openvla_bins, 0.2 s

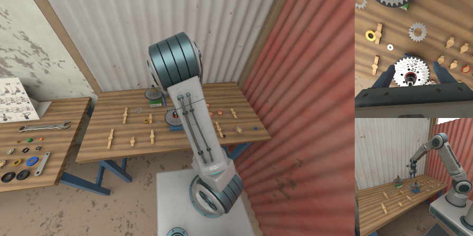R -31 -103 780, 0 61 80, 84 -43 32, 89. Base. Head -7 52. Camera 730, 0 -61 -79

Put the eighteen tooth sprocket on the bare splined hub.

123 120 143 127 112 107 205 128 128 128 128 128
